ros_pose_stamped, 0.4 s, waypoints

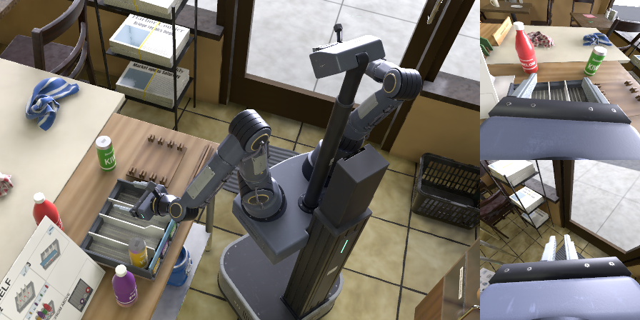R 415 -352 1079, 81 -13 -57, -16 -99 0, 16. L 229 577 1013, 82 43 -39, 46 -89 0, 92. Base. Camera -653 895 2383, 47 -40 -79, -57 -82 8
right_pose: {position: {x: 0.4150, y: -0.3515, z: 1.0790}, orientation: {x: 0.884, y: -0.071, z: 0.460, w: 0.035}}
right_gripper: {position: 0.0164}
left_pose: {position: {x: 0.2287, y: 0.5773, z: 1.0125}, orientation: {x: -0.809, y: -0.197, z: -0.538, w: 0.133}}
left_gripper: {position: 0.0919}
base: {forward: 0.0000, left: 0.0000, turn_left: 0.000}

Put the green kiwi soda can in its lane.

right_pose: {position: {x: 0.4151, y: -0.3515, z: 1.0790}, orientation: {x: 0.884, y: -0.071, z: 0.460, w: 0.035}}
left_pose: {position: {x: 0.3778, y: 0.5425, z: 1.0191}, orientation: {x: -0.869, y: -0.103, z: -0.480, w: 0.056}}
base: {forward: 0.0000, left: -0.0001, turn_left: -0.001}
